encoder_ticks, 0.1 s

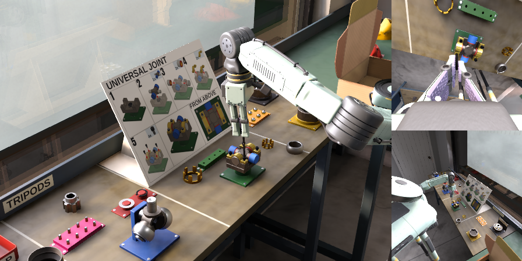R joints -71 112 70 105 -120 -106 -32, 629 96 168, -8 1 -100, -17 -99 0, 4. Torso joints 620. Base. Camera 498 1368 876, 17 -86 -49, -98 -20 0
1243,3323,2848,3245,684,845,1684,4,620,0,0,2048

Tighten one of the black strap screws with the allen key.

1223,3318,2830,3268,691,860,1679,0,620,0,0,2048
